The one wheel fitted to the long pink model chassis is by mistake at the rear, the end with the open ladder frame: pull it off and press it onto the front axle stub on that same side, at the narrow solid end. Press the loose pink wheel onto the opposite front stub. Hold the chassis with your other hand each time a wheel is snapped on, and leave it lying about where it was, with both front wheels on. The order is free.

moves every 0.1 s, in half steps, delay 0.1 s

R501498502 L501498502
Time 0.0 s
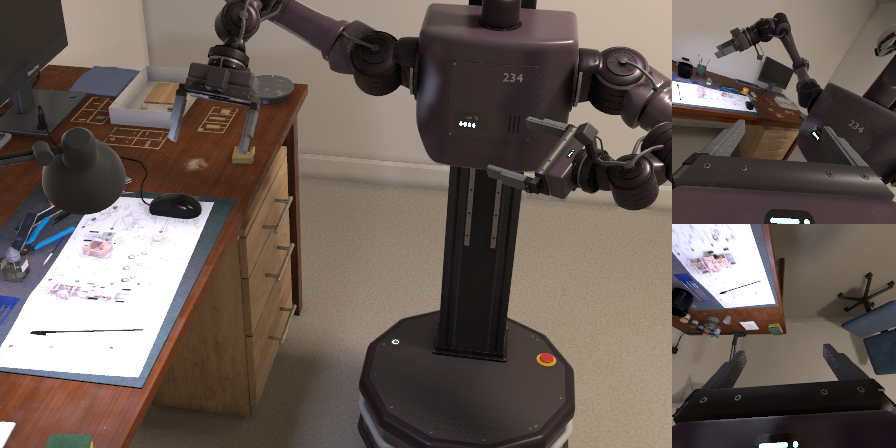C533 R446686596479573435597509478110e458659711 L570684593425507566560465572110e678703601

R494508513501502498500
R484526526503508497500
R470544543506512493500
R460556555509516492494
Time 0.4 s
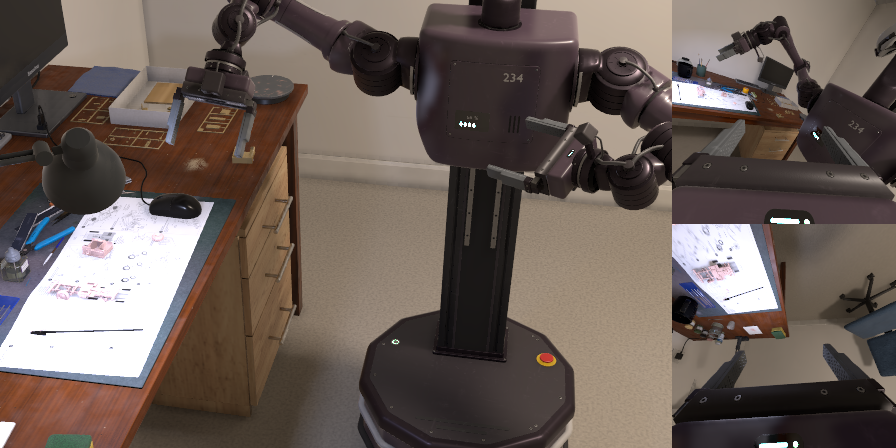C533 R443690600478575438596508475110e459660713 L570684593425507566560465572110e678703601

R457564560509518490500
R456566562510518488487 L504500501
R458568563512520487500
R459570561512524487480
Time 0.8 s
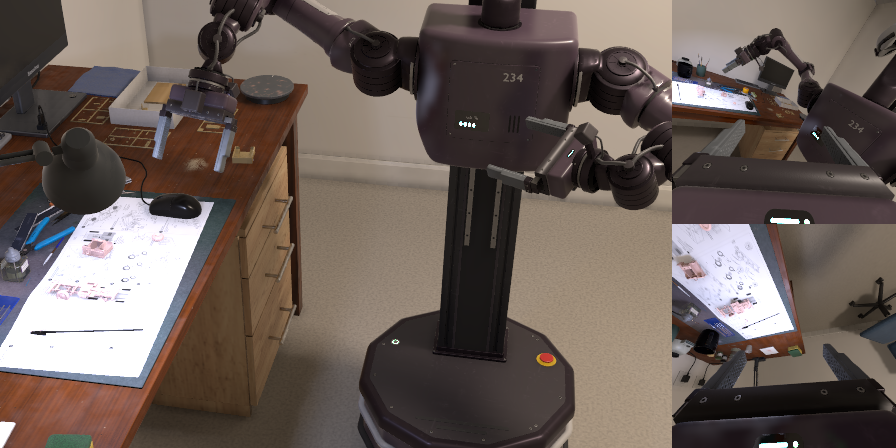C533 R433704613477581446593502462105e464660721 L570684593425507566560465572110e678703601

R459572559515528486500
R462572557516532482491
R464576556518534480500
R467578555519536479486
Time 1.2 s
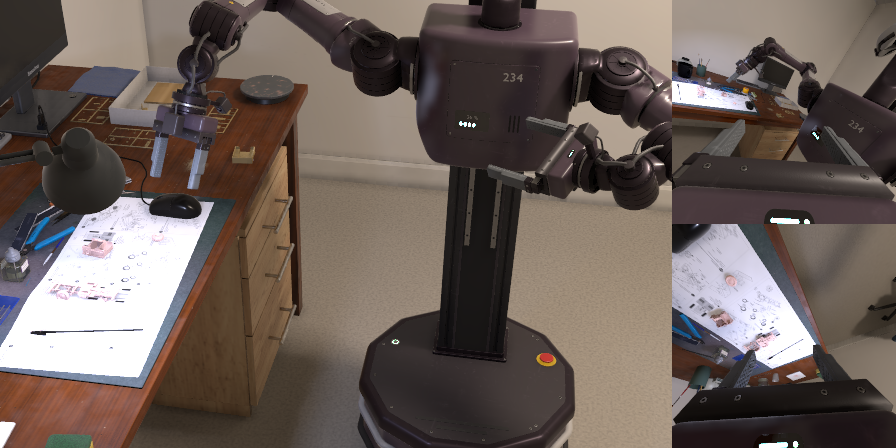C533 R424721625477590462581496442081e466659722 L570684593425507566560465572110e678703601

R469578555521540477500
R471578556521542477487
R472576552521540479500
R473572548521538479492
